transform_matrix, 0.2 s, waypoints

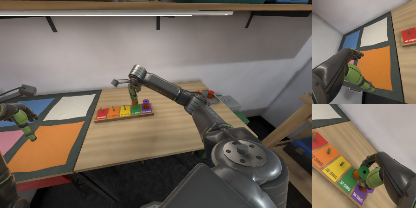R 590 -289 931, 0 0 -100, 96 -26 0, 31, tips 14 23 124, 24 69 125, 6 69 125, -10 43 56, -22 42 51. L 573 139 1009, 0 0 -100, -100 0 0, 96, tips 15 12 123, 21 -106 124, 4 -106 125, -13 -107 122, -28 -104 102. Base. Head -39 40. Camera 90 -55 1336, 59 -48 -65, -63 -78 0
right matrix: 0.263 0.965 -0.002 0.590 0.965 -0.263 -0.005 -0.289 -0.005 -0.001 -1.000 0.931; gripper: 0.031; thumb: 0.014 0.023 0.124; index: 0.024 0.069 0.125; middle: 0.006 0.069 0.125; ring: -0.010 0.043 0.056; little: -0.022 0.042 0.051
left matrix: 0.000 -1.000 -0.002 0.573 -1.000 0.000 0.002 0.139 -0.002 0.002 -1.000 1.009; gripper: 0.096; thumb: 0.015 0.012 0.123; index: 0.021 -0.106 0.124; middle: 0.004 -0.106 0.125; ring: -0.013 -0.107 0.122; little: -0.028 -0.104 0.102
base: 0.000 0.000 0.000
head: -0.681 0.700

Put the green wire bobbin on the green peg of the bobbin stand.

right matrix: 0.263 0.965 -0.002 0.591 0.965 -0.263 -0.005 -0.289 -0.006 0.000 -1.000 0.925; gripper: 0.016; thumb: 0.017 0.044 0.119; index: 0.022 0.058 0.122; middle: 0.006 0.059 0.122; little: -0.021 0.040 0.052
left matrix: 0.000 -1.000 -0.001 0.573 -1.000 0.000 0.001 0.138 -0.001 0.001 -1.000 1.009
base: 0.000 0.000 -0.001
